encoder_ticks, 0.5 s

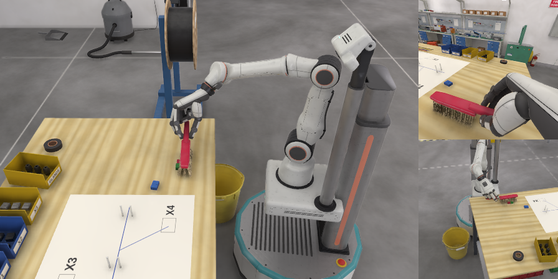R joints 12 -13 120 34 60 -54, 536 89 866, -2 49 -87, 98 16 7, 16, tips 20 45 177, 34 83 179, 8 83 177, -14 61 79, -31 59 72. Torso joints 208. Camera 254 1300 1774, 12 -79 -60, -99 -15 0
2190,1896,3410,2440,2731,1436,16,20,45,177,34,83,179,8,83,177,-14,61,79,-31,59,72,208

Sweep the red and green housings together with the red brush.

2071,1945,3369,2339,2427,1897,2,25,73,167,31,68,173,8,73,173,-14,60,79,-30,59,72,208
